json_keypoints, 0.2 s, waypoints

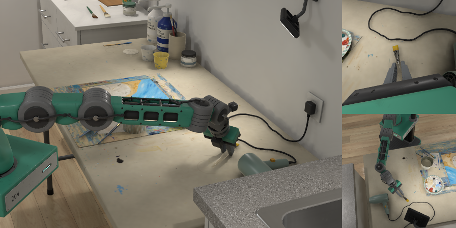R 650 497 18, 8 57 -82, 99 -14 0, 16. Camera 1043 -1146 994, -31 84 -45, 93 36 4
{"arm": {"points": [640.5, 428.7, 116.7, 632.4, 499.3, 18.4, 667.7, 494.2, 18.3]}}

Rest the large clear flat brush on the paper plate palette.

{"arm": {"points": [640.8, 428.7, 116.9, 635.2, 499.0, 18.7, 665.3, 494.8, 18.6]}}
